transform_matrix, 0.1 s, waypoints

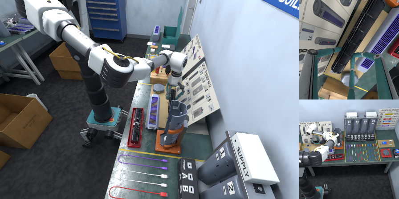R 596 -91 87, 1 0 -100, -100 1 -1, 33, tips 0 -34 198, 5 16 194, -5 16 194. Base. Camera 500 -735 754, -5 67 -74, 99 12 4
matrix: -0.007 -1.000 0.007 0.596 -1.000 0.007 0.000 -0.091 0.000 -0.007 -1.000 0.087; gripper: 0.033; thumb: 0.000 -0.034 0.198; index: 0.005 0.016 0.194; middle: -0.005 0.016 0.194
base: 0.000 0.000 0.000

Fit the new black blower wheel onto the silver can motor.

matrix: 0.002 -1.000 0.001 0.597 -1.000 -0.002 0.007 -0.091 -0.007 -0.001 -1.000 0.106; gripper: 0.018; thumb: 0.000 0.005 0.187; index: -0.015 -0.009 0.182; middle: 0.015 -0.009 0.182
